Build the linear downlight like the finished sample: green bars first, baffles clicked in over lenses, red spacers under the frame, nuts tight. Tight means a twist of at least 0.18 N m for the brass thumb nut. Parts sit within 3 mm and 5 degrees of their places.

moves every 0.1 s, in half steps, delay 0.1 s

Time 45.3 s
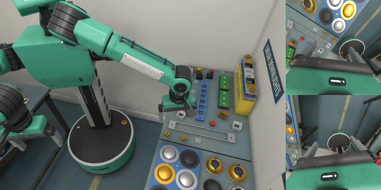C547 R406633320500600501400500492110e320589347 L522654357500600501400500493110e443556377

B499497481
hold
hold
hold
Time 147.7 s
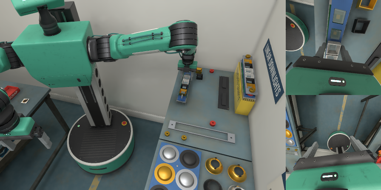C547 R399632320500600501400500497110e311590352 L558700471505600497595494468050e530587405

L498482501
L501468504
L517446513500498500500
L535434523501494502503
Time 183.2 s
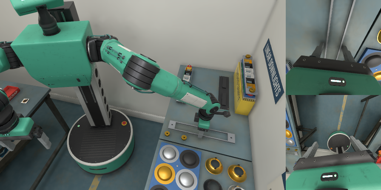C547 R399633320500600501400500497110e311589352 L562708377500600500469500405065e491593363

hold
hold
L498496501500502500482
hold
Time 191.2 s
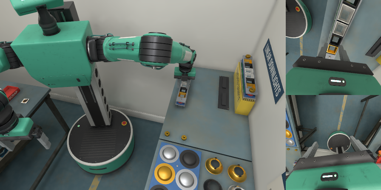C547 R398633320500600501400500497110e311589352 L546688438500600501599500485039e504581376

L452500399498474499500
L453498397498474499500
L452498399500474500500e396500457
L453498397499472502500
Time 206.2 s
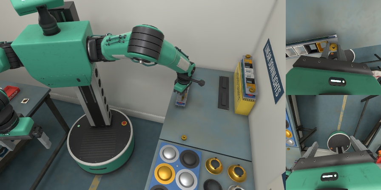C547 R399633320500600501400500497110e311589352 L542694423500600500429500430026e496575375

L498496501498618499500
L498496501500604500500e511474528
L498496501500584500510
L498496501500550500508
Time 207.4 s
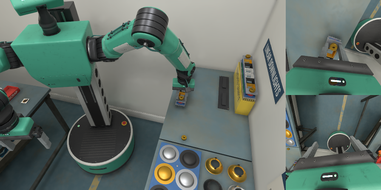C547 R399633320500600501400500497110e311589352 L543694423500600500401500515034e500566384

L498498501500434500500
L498498501500404500500
L498498501500388500500
L499498504500382500500e486532469
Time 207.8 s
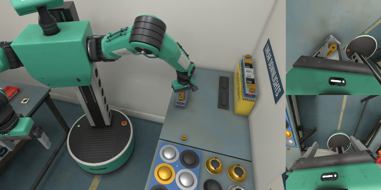C547 R398633320500600501400500497110e311589352 L542694423500600500406500465034e498570380

L499498504499380502500
L499498504499380502500
L499498502500380500500e488528476
L498498501500380500500
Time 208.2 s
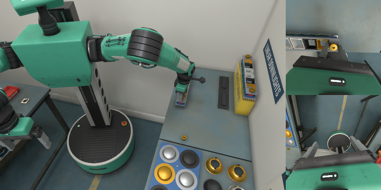C547 R399633320500600501400500497110e311589352 L543694424500600500465500406034e495576374

L498498501500380500500
L498498501500380500500e490522483
L499498502498380499500
L498498501498378499500
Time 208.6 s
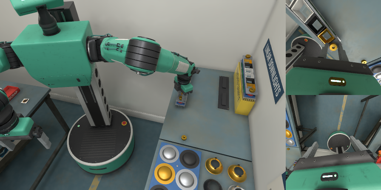C547 R398633320500600501400500497110e311589352 L542694423500600501539501408034e493581370

L497498503499380502500
L498498501499380502500
L499498502500380500500e493514490
L499498502500380500500
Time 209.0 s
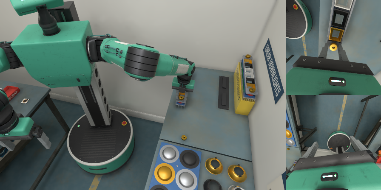C547 R398633320500600501400500497110e311589352 L542694423500600500598500481034e492585367

L499498502500380500500
L498498501500380500500
L498498501500380500500e494512492
L498498501500380500500
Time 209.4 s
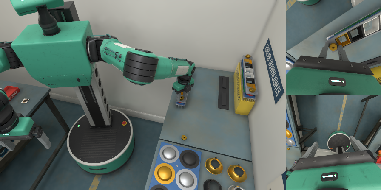C547 R399633320500600501400500497110e311589352 L542694423500600500579500562034e491588365

L499498504500380500500
L499498504500380500500
L498498501500382500500e493508494
L498498501500396500500
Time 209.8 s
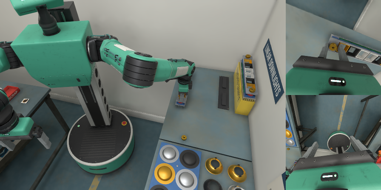C547 R399633320500600501400500497110e311589352 L543694424500600500504500600034e491591364

L498498501500414500488
L499498502500450500500
hold
hold
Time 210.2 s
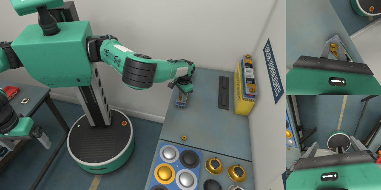C547 R398633320500600501400500497110e311589352 L542694423500600500455500589026e490592363

L498498501500508500500
L498498501500534500500
L498498501500566500500
L498498501500594500500e501490504
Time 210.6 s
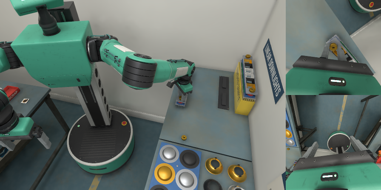C547 R399633320500600501400500497110e311589352 L542694423500600500470500595026e490592363

L499498502500610500500
L499498502498618499500
L499498502499620498500e501490504
L498498501499620498500
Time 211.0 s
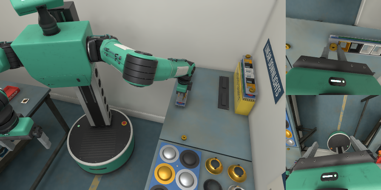C547 R398633320500600501400500497110e311589352 L542694423500600500537500593026e491590364

L498498501501620498500e500486506
L498498501500620500500
L499498502500620500500
L499498502500622500500e502488507
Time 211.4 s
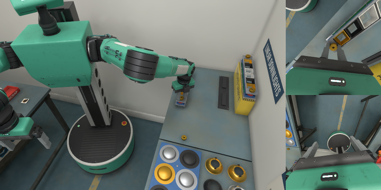C547 R399633320500600501400500497110e311589352 L542694423500600500597500522026e492587366

L499498502500622500500
L499498502500620500500
L499498502498620499500e505482510
L499498502499620498500
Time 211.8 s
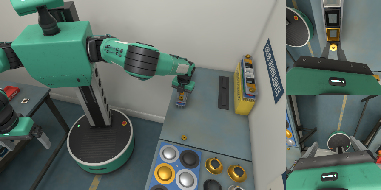C547 R398633320500600501400500497110e311589352 L542694423500600500580500440026e492585367

L499498502499620498500e506478514
L498498501501620498500
L498498501500620500500e504478514
L498498501500622500500
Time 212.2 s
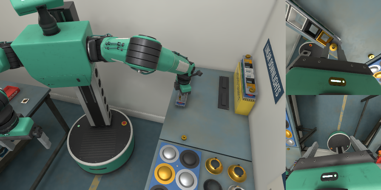C547 R398633320500600501400500497110e311589352 L542694423500600500507500400026e494580370

L498498501500622500500
L498498501501620498500e507476519
L498496501501620498500
L498496501500620500500
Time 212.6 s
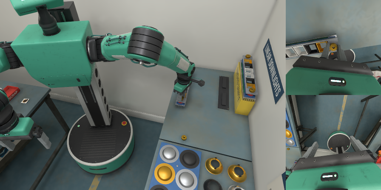C547 R399633320500600501400500497110e311589352 L542694423500600500429500430026e496575374

L498496501500618500500e511472528
L498496501498604499500
L498496501498584499510
L498496501500550500509
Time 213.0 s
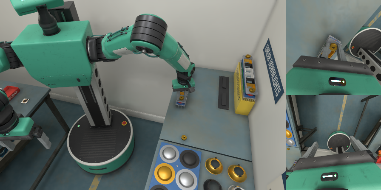C547 R399633320500600501400500497110e311589352 L542694423500600500400500501027e499569380

hold
hold
hold
L499498504498498499500
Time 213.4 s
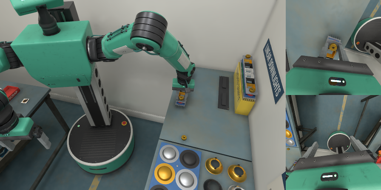C547 R398633320500600501400500497110e311589352 L542694423500600500401500516035e499568382

hold
L499498502500498500500
hold
L498498501
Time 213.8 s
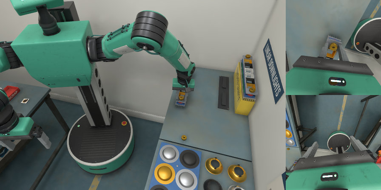C547 R399633320500600501400500497110e311589352 L543694424500600500401500515035e499568382

hold
hold
L498498501500468500500
L498498501500434500500
L498498501500406500500e487526473
